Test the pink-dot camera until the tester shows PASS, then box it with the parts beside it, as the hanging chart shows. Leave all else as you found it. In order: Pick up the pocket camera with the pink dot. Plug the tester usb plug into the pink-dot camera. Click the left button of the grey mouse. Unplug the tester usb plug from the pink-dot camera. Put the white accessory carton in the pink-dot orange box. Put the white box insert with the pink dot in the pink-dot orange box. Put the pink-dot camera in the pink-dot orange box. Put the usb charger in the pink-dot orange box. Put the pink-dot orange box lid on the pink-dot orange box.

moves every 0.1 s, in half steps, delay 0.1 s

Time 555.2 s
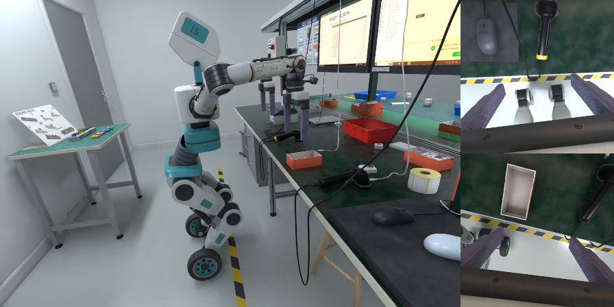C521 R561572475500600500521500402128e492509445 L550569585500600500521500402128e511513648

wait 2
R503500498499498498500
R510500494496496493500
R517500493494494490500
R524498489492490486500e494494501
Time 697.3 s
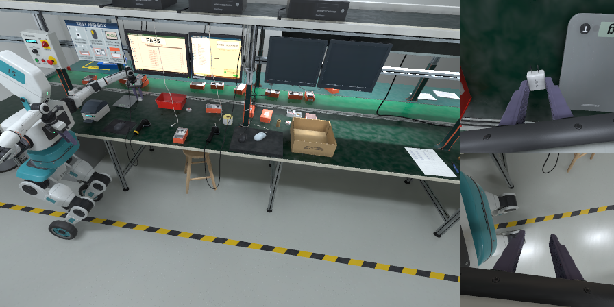C540 R268725532513597521590497456048e251673445 L296759748510598515401511496033e229709695

L455482401451480466500
L460484386454480475500
L474490378466480488500
L489498375477480500500
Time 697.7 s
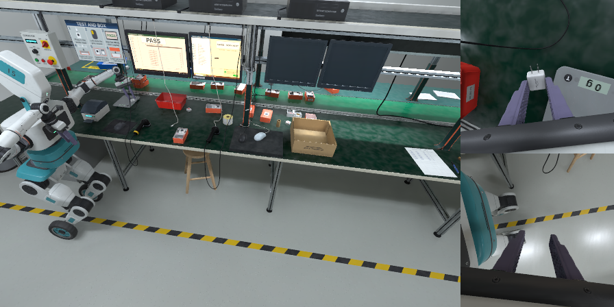C540 R268725532513597521590497456048e251673445 L286754728534593487408530474033e206715693

L494502373481480507500e455514485
L496502374484480510500e465514487
L496502374486480511500e473508490
L498500374486480511500e483500494
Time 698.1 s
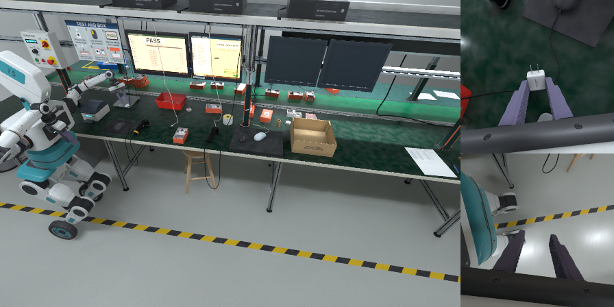C540 R268725532513597521590497456048e251673445 L284754701535592481413524456033e194718690

L503496376487480512500e501496501
L508488376490482515500e528488512
L514480379493484518500e556480521
L517474382495486521500e581476527
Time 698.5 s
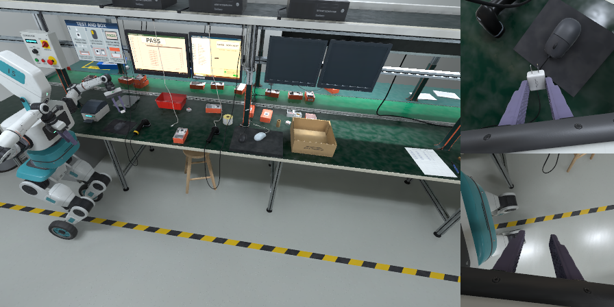C540 R268725532513597521590497456048e251673445 L284752674529593479419513442033e195717690

L520472382497486523500e608474526
L521470383497484523500
L521468386498484521500
L521470386500484523500
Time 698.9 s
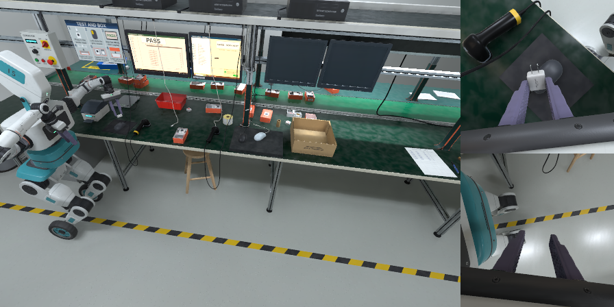C540 R268725532513597521590497456048e251672445 L288746648516597481426499433033e217711695

L521470386500484523500
L525470387501484521500
L539474393504478521500e646468435
L554482401508474523500e636466419
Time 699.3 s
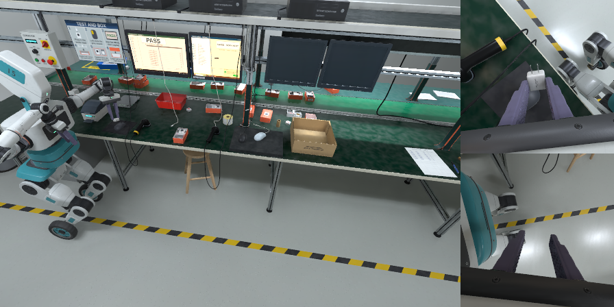C540 R268725532513597521590497456048e251672445 L293739623502599483436488424033e251706689

L571492412512468521500e618464409
L584500423515464519500e594444402
L591502430518462516500e574436398
L593502436519462515500e563436387
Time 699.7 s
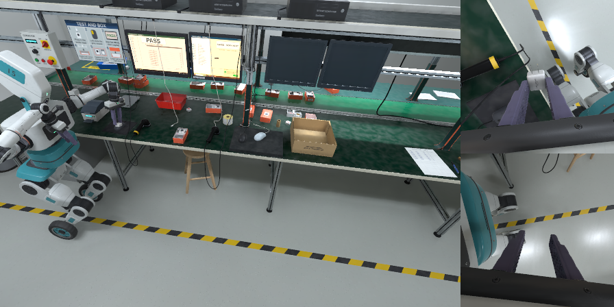C540 R268726532513597521590497456048e251673445 L308737604487599491458487410033e278696669

L586504442518468513500e551446385
L573504452515472507500e539468396
L552502467511480503500e524488424
L531502484507490502500
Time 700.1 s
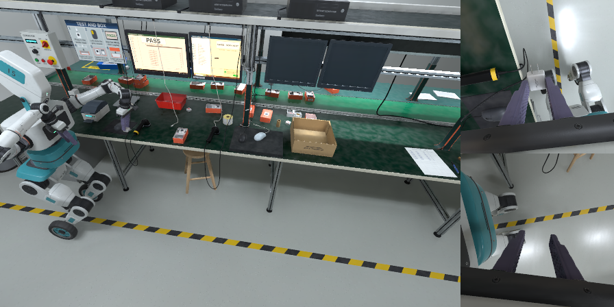C540 R268725532513597521590497456048e251672445 L326737591477597501483497402033e290685643

L516502493503496500500
hold
hold
hold
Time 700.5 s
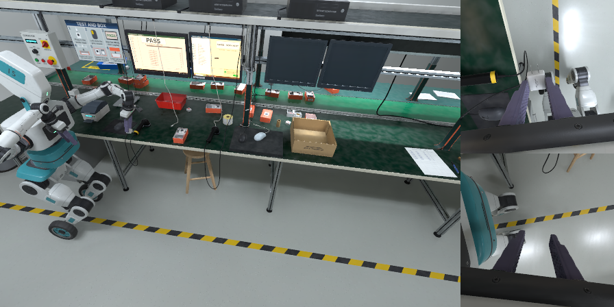C540 R268725532513597521590497456048e251673445 L330738588476597503488500401033e292685637

B501500500
B507500500
B517500500
B529500499
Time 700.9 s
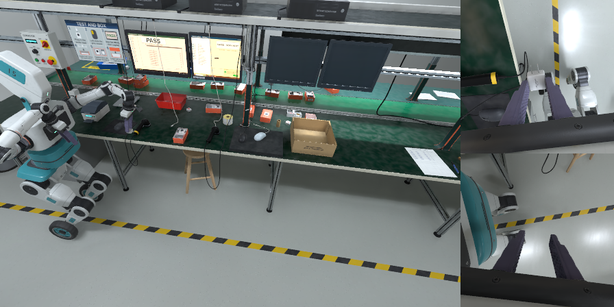C540 R270725532513597521590497456048e252673445 L332738588476597503488500401033e293685637

B540500499
B550500499
B557500499
B561500499
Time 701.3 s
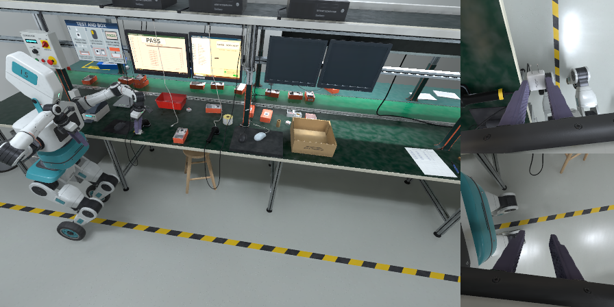C540 R289725530513597521590497456048e268673443 L351738586476597503487500401033e310685635

B563500499
B564500499
B562500499
B556500500
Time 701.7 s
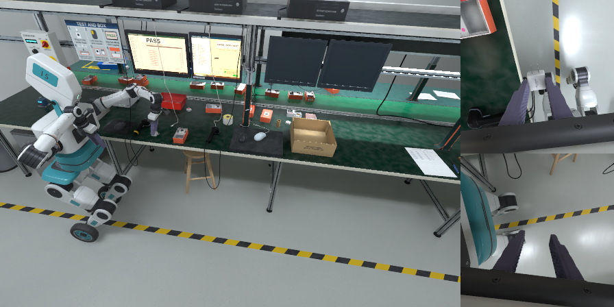C540 R317725527513597521590497456048e296673440 L379738582476597503487500401033e338685632

B549500500
B541500499
B531500499
B519500500
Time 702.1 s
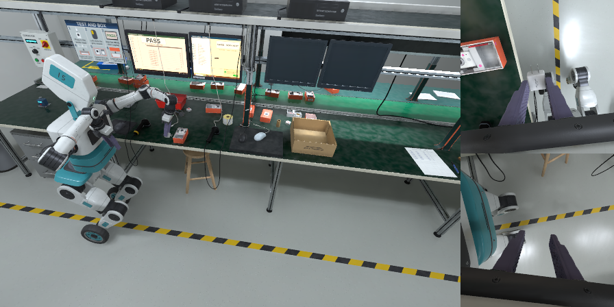C540 R338726524513597521590498455048e318673437 L400738580476597503487500401033e360685629

hold
hold
hold
hold
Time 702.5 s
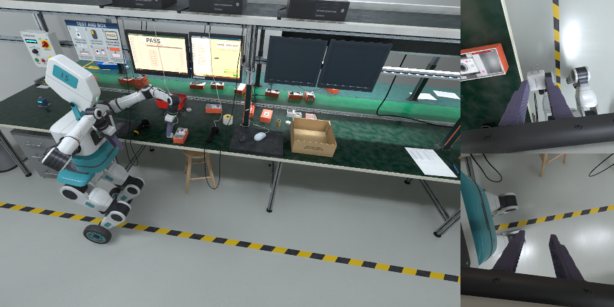C540 R340725524513597521590497456048e323673437 L402738579476597503487500401033e365685628

hold
hold
L503508514
L506516533
